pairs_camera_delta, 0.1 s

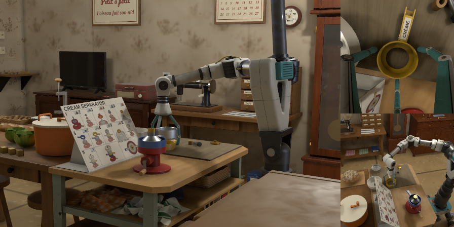R -37 148 2366, -1 99 15, 67 11 -74, 133, tips 0 -73 199, 63 37 199, -63 37 199. Base. Camera 526, 1 -99 -14

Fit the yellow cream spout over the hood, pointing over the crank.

position x=+1 y=+1 z=+1 grip=-23 thumb thumb_x=+0 thumb_y=+13 thumb_z=+0 index index_x=-10 index_y=-6 index_z=+0 middle middle_x=+11 middle_y=-6 middle_z=+0 | base forward=+0 left=+0 turn_left=+0.0
